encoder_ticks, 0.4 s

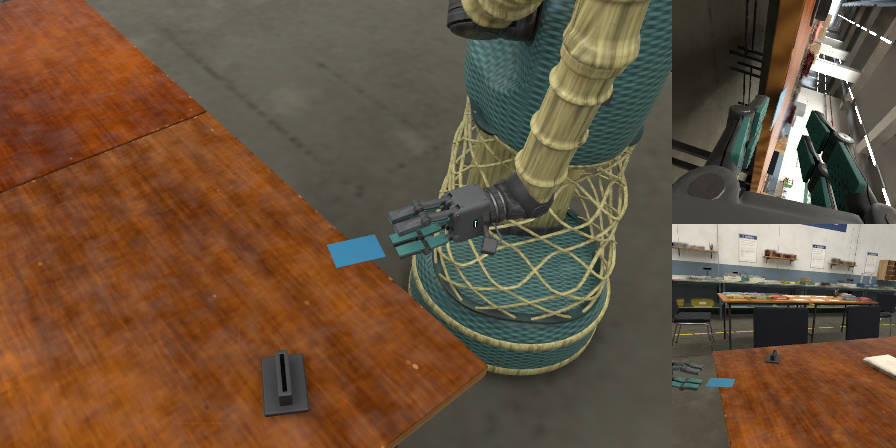R joints 130 -10 10 141 -101 -86 103, 512 -339 758, 41 -90 -13, 5 -12 99, 44. Torso joints 419. Camera 1241 -371 1486, -71 -8 -70, -12 99 1
3522,1933,2160,3657,894,1067,3215,44,419

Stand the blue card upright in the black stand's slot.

3451,1947,2116,3621,872,988,3251,25,420
